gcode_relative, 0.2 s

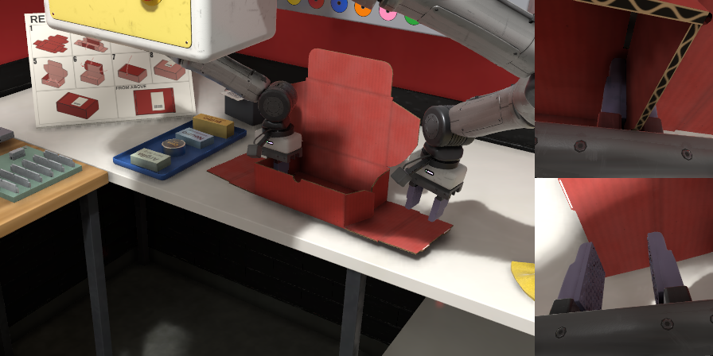R 367 -315 79, 2 14 -99, 15 98 14, 40. L 418 42 20, -1 -5 -100, 14 99 -5, 3. Camera -758 -671 701, 76 48 -45, 54 -84 3

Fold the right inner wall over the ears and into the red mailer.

T1 G91 G1 X-2.9 Y-18.5 Z-27.7 A4.7 B-0.6 C0.0 S40.2
T2 G91 G1 X0.0 Y0.0 Z0.0 A0.0 B0.0 C0.0 S0.0
